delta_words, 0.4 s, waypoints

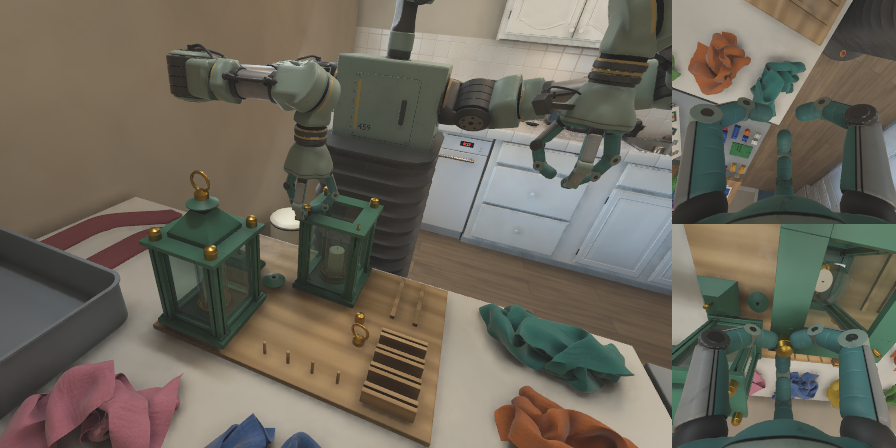R -31 321 593, 0 100 0, 73 0 -68, 16, tips 0 -16 132, 14 8 132, -14 7 132. L 385 169 488, 0 100 1, -57 0 82, 29, tips 0 23 133, 19 -11 133, -20 -11 133. Base. Camera 530, 5 50 87, 100 -9 0

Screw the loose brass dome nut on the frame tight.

R right 0 ccw 23 open 8t500496499i504502500m497502500 L right 0 close 1t500500500i500500500m500500500 B500500500
